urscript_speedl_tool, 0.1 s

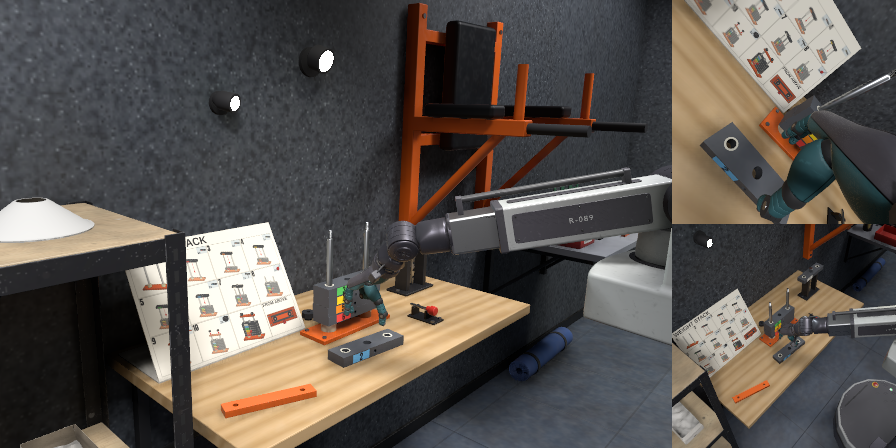R 77 490 1241, 11 99 11, -75 1 66, 84, tips 15 -2 122, 24 96 121, 6 97 123, -9 31 79, -18 32 71. Base. Camera 586, 0 21 98, 100 -2 0

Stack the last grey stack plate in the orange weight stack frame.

speedl(in_tool([-0.006, -0.009, 0.039, 0.00, 0.00, 0.00]), a=5)
rq_move(25)
set_thumb([0.000, 0.000, 0.000])
set_index([0.000, 0.000, 0.000])
set_middle([0.000, 0.000, 0.000])
set_ring([0.000, 0.000, 0.000])
set_little([0.000, 0.000, 0.000])
set_base([0.000, 0.000, 0.00])
